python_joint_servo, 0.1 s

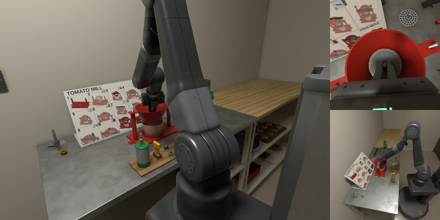R joints 19 33 100 -10 22 17, 528 -245 135, 38 -20 -90, -46 -89 0, 11. Torso joints 483. Base. Camera -125 323 475, 65 -67 -36, -73 -69 -4
arm.servo_j([0.333, 0.571, 1.753, -0.170, 0.384, 0.290])
arm.gripper.move(0.011)
torso.move(0.483)
base.move(0.000, 0.000, 0.000)

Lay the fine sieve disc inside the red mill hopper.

arm.servo_j([0.329, 0.576, 1.770, -0.200, 0.354, 0.320])
arm.gripper.move(0.000)
